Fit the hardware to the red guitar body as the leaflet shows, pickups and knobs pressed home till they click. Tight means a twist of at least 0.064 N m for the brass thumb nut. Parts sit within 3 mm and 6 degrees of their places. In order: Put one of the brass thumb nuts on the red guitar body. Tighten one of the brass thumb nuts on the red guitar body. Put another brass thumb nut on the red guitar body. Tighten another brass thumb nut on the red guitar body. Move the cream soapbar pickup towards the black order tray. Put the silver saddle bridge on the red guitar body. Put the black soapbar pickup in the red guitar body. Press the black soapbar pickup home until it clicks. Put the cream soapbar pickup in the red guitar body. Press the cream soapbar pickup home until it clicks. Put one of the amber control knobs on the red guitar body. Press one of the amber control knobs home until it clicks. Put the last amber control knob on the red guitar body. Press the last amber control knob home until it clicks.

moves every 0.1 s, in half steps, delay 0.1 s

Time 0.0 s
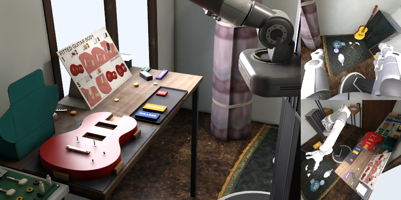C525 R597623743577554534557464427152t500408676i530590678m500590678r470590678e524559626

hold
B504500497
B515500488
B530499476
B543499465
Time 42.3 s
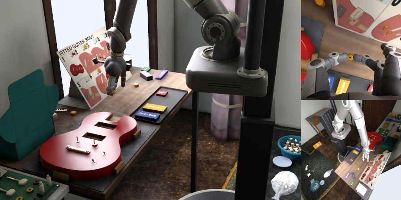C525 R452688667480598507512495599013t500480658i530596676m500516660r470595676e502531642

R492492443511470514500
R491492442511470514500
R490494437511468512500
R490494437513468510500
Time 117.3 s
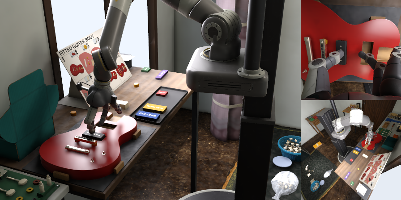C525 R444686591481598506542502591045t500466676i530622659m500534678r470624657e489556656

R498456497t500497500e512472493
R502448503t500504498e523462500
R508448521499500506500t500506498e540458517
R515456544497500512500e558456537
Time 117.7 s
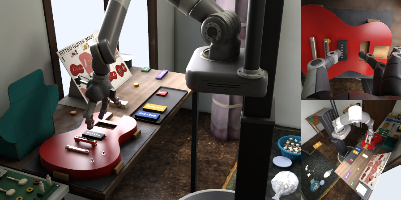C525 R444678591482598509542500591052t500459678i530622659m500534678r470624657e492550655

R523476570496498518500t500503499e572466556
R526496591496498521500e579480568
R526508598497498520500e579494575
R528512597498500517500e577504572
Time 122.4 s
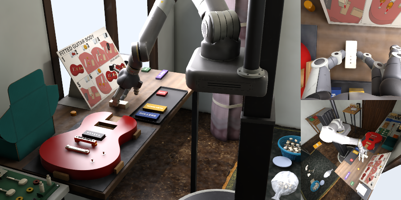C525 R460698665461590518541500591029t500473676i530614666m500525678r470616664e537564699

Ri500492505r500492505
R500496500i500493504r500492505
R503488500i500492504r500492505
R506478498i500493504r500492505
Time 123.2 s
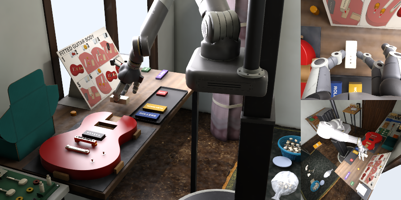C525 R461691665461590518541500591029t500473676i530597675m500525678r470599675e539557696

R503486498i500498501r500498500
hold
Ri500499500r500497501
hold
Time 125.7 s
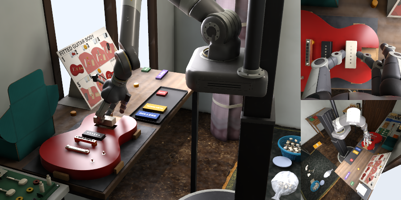C525 R451684603462591517542500591029t500473676i530594676m500525678r470595676e493552660

hold
hold
R502506503
R504512502500502500500
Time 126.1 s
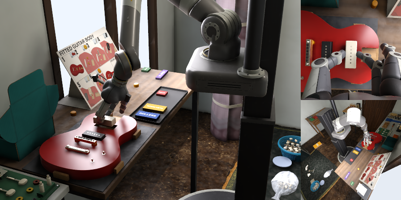C525 R451684603461591517542500591029t500473676i530594676m500525678r470595676e493552660

R503512500
R502512499
R500512500
R500510500
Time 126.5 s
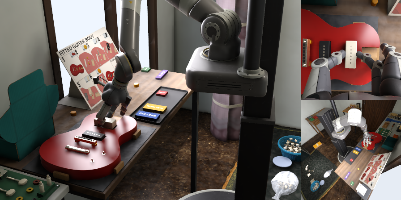C525 R451687603462591518542500591029t500473676i530594676m500525678r470595676e491554660

hold
hold
R501502502
hold
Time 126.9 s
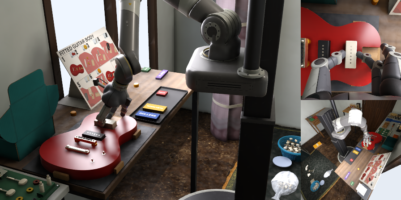C525 R451688603462591519542499591029t500473676i530594676m500525678r470596676e490555659

R500500500500500500500
hold
hold
hold
R500500500500500500500
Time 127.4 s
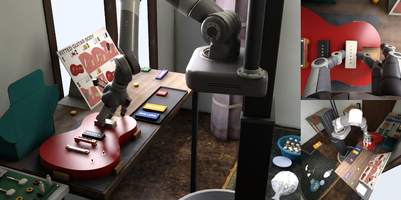C525 R451688603462591519542499591029t500473676i530594676m500525678r470596676e490555658

hold
hold
hold
Rt500516495m500475491r500499500
Rt500508498m500488497
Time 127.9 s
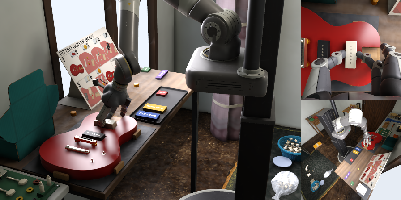C525 R451688603463591519542498591029t500473676i530594676m500525678r470596676e490555658

Rt500499500m500500501r500501500
Rt500498500m500501500r500500501
Rt500497500m500502499
Rt500497500m500503499r500499500
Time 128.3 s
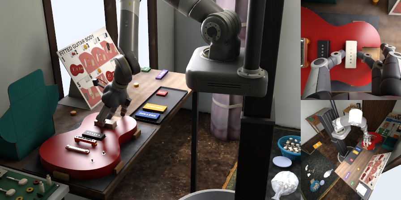C525 R451688603463591519542498591033t500471676i530594676m500527679r470596676e490555658

Rt500497500r500500499
Rm500503500
hold
Rr500499500
Rr500499501
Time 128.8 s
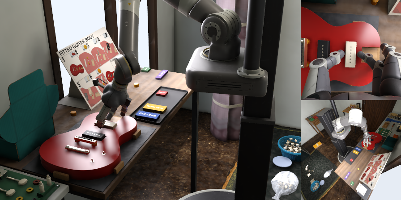C525 R451688603462591519542498591040t500468676i530594676m500531678r470596675e490555658

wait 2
R500492500498500501500
R501482502497500502500
R507480512t500499500i500507497r500506497
R513484528i500518490r500517491
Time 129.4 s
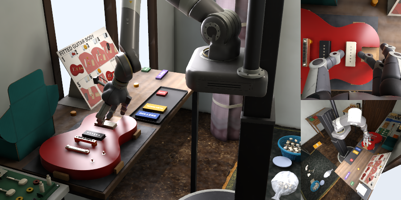C525 R452686603462591518542500591040t500468676i530594676m500531678r470596676e492553659

R517494535i500520489r500517490e528492531
R518504534i500518488m500501500r500516489
R512514523i500513490r500513490
R504518509i500509492r500511492
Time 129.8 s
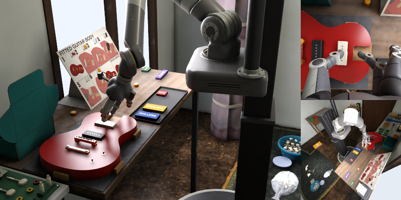C525 R455685611462591518542500591041t500467676i530616664m500531678r470615665e497551664

R501520502i500506495r500507494
R500522503
R501526504t500498501
R502530503t500497501
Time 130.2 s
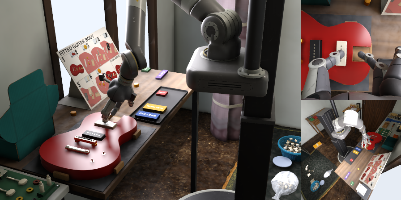C525 R455687611460590516542502591040t500469675i530624657m500532678r470623658e497553666

R502530503t500496502
Rt500495503
Rt500494503
Rt500494504
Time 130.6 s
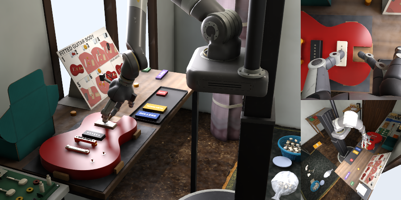C525 R455687610459590515542504591039t500469674i530624657m500532678r470624657e497554667

Rt500493504r500501500
R502522503t500497502m500497499
R502512503t500504500i500496504m500488497r500496504e486504488
R501498502t500511498i500493506m500479494r500493506
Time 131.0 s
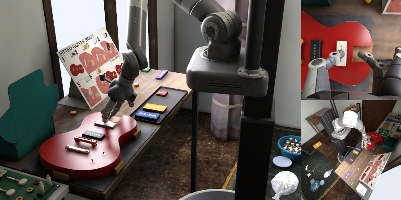C525 R455687611459590515542504591039t500468674i530624657m500530677r470625657e498554667

R501482502t500516496i500493506m500476492r500493506
R500462500t500498502i500503497m500509503r500503497
R500450500t500492503e528450487
R493450510497504500500i500506495e542456503
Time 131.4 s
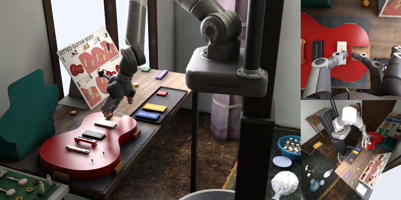C525 R455681611461591517542501591019t500476674i530620661m500518675r470621660e500549665

R484454525492508503500e553462520
R465472544488514507500e550488540
R446498561482522509500e542520559
R433516571480524507500e530538560
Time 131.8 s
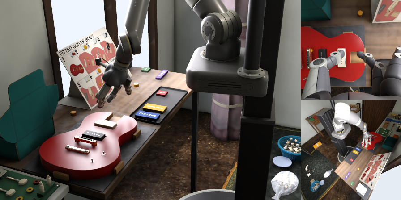C525 R450673618460590514550509586037t500469676i530625657m500529678r470625657e510542669

R430522573484526505500e516542548
R427522570490528503500e496538528
R426524568497530500500e476532508
R427522560505530496500e456526485
